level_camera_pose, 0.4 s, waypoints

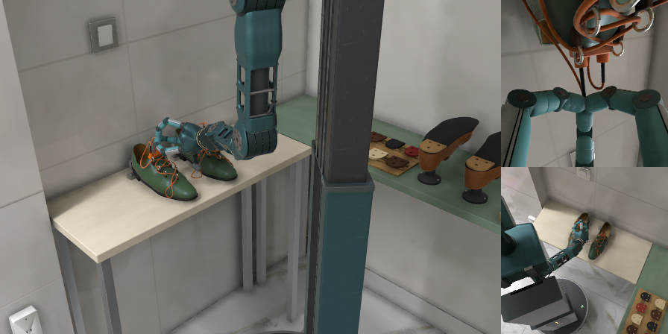R -290 784 1569, -96 9 27, -28 -57 -77, 0, tips 0 -7 137, 7 4 137, -7 4 136. Base. Camera 934, -1 49 87, 100 1 0
R427696642404509527472443423000t500500500i500500500m500500500 B500500500

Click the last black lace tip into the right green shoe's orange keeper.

R427697642t500508495i491495493m507496494
